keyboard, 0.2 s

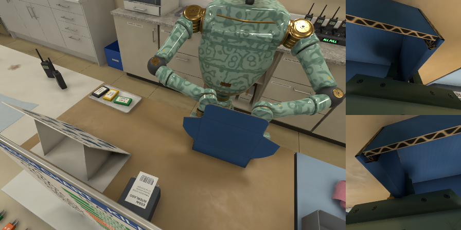R 141 696 520, -15 92 -36, 93 1 -38, 9. L 369 689 429, -8 90 -42, 93 -8 -36, 26. Base. Camera 717, 3 72 70, 100 -4 0

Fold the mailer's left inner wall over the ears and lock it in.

R> x3 L> a1 f7 x6
